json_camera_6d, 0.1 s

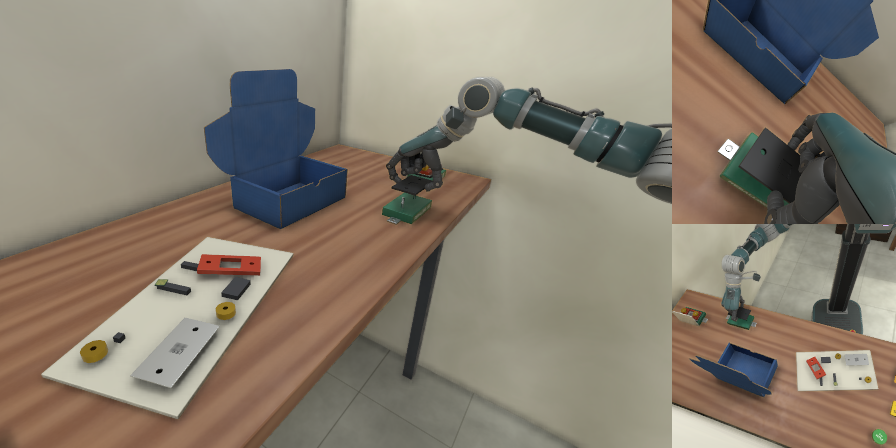R 167 -80 787, -2 89 45, -86 -25 46, 34, tips 15 13 111, 15 80 112, 6 45 62, -10 43 56, -22 42 51. Base. Camera 345, 5 -89 -46
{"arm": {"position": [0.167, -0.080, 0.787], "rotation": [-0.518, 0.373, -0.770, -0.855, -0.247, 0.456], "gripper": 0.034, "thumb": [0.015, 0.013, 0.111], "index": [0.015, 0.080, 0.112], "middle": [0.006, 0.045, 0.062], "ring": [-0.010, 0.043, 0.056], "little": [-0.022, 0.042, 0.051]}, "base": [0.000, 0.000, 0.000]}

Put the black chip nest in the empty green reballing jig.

{"arm": {"position": [0.167, -0.079, 0.788], "rotation": [-0.518, 0.372, -0.771, -0.855, -0.246, 0.456], "gripper": 0.019, "thumb": [0.015, 0.019, 0.111], "index": [0.017, 0.073, 0.110], "middle": [0.006, 0.045, 0.063], "ring": [-0.011, 0.043, 0.055], "little": [-0.021, 0.041, 0.051]}, "base": [0.000, 0.000, 0.000]}
